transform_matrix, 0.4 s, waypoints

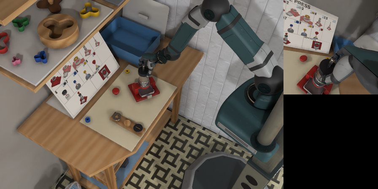R 609 128 169, 8 31 -95, 98 -21 1, 36, tips 16 11 125, 16 81 126, 6 44 73. Base. Camera -164 872 1426, 43 -40 -81, -69 -72 -1
matrix: 0.199 0.977 0.076 0.609 0.928 -0.213 0.305 0.128 0.314 0.010 -0.949 0.169; gripper: 0.036; thumb: 0.016 0.011 0.125; index: 0.016 0.081 0.126; middle: 0.006 0.044 0.073
base: 0.000 0.000 0.000

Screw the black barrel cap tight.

matrix: 0.126 0.992 0.031 0.609 0.961 -0.130 0.242 0.128 0.244 -0.001 -0.970 0.169; gripper: 0.019; thumb: 0.016 0.031 0.122; index: 0.017 0.059 0.122; middle: 0.006 0.044 0.070
